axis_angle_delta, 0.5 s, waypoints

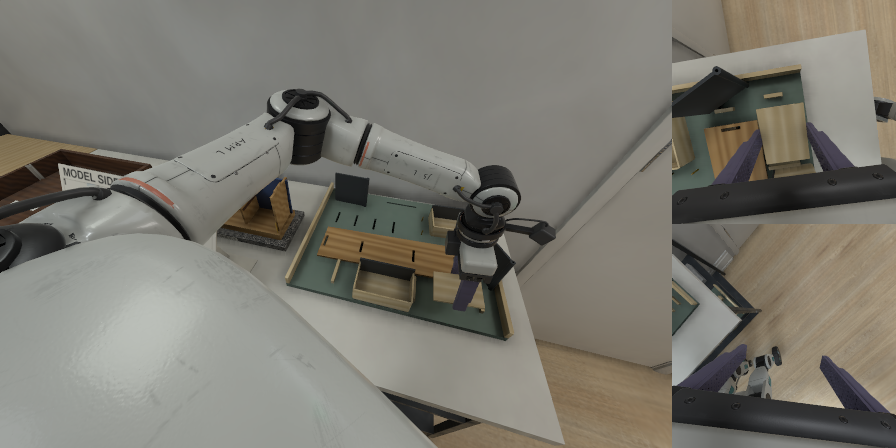R 330 -380 1121, 0 0 -100, -42 -91 0, 128. L 517 50 885, 7 -13 -99, -89 -46 0, 75. Base. Head 43 45. Camera 129 55 1361, 52 48 -71, 68 -73 0

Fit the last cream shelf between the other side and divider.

right position: 0.1 0.0 0.0
left position: 0.0 0.0 0.4; rotation: -0.91 -0.06 0.41 0.3; gripper: 6.5
base: 0.0 0.0 -0.6
head: -0.1 0.0
